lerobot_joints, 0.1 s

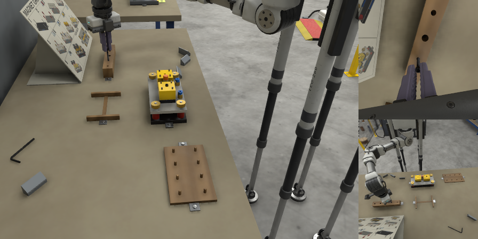R joints 53 93 -84 80 -88 97 -93, 817 -136 94, 0 0 -100, -86 -50 0, 8. Torso joints 618. Base. Camera 688 1062 608, -10 -81 -58, -99 11 2
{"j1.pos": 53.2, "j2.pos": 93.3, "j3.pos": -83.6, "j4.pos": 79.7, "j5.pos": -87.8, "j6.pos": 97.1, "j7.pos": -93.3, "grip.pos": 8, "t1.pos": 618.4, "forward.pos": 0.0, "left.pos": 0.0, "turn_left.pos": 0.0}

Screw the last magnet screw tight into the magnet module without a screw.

{"j1.pos": 53.1, "j2.pos": 95.9, "j3.pos": -81.4, "j4.pos": 80.0, "j5.pos": -85.5, "j6.pos": 99.6, "j7.pos": -96.0, "grip.pos": 0, "t1.pos": 618.4, "forward.pos": -0.2, "left.pos": -0.2, "turn_left.pos": 0.0}
